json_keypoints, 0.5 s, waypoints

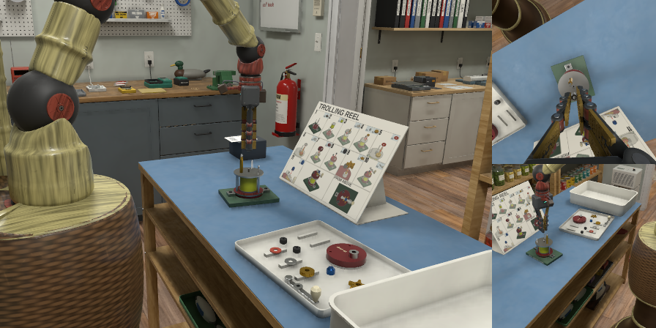R 636 188 176, 0 0 -100, 52 85 0, 11. Camera -143 -969 553, 53 79 -30, 84 -55 2
{"arm": {"points": [636.7, 188.0, 296.5, 628.2, 174.2, 176.5, 644.5, 201.0, 176.4]}}

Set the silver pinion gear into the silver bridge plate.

{"arm": {"points": [635.8, 187.4, 271.5, 628.4, 175.4, 151.5, 642.8, 199.2, 151.5]}}
